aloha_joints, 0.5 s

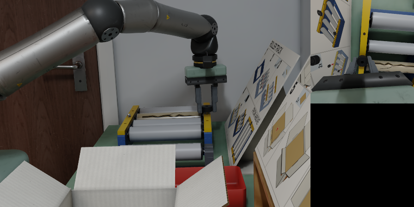R joints -8 60 53 61 -46 78 -44, 604 355 89, 0 0 -100, -99 -15 0, 31. Torso joints 464. Camera 575 -984 400, -9 97 -21, 100 7 -6
[-0.144, 1.051, 0.933, 1.068, -0.795, 1.353, -0.768, 0.28, 0.464]

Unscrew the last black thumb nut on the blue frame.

[-0.092, 1.125, 1.116, 1.064, -0.957, 1.432, -1.885, 0.00, 0.464]
